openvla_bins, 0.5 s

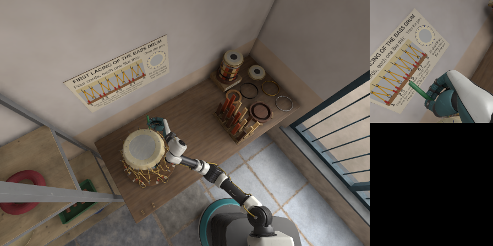R -198 -3 1071, -97 -19 17, 25 -84 49, 5, tips 15 37 125, 20 57 125, 4 57 125, -12 54 122, -28 55 109. Base. Camera 1405, 3 -38 -92

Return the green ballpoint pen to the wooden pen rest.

96 130 128 128 128 126 0 128 128 128 128 128 128 128 128 128 128 128 128 128 128 128 128 128 128
